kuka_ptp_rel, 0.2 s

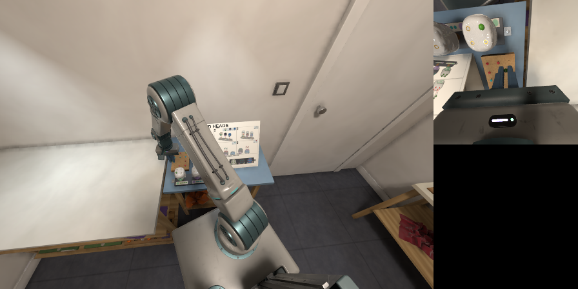R joints -15 41 1 106 -1 33 37, 545 133 122, 0 0 -100, 36 93 0, 7. Torso joints 587. Camera -6 116 816, 59 -29 -75, -44 -90 0

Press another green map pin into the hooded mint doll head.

PTP_REL {A1 -0.09, A2 -6.73, A3 0.00, A4 6.30, A5 0.12, A6 0.44, A7 0.04}
GRIP(0.4)
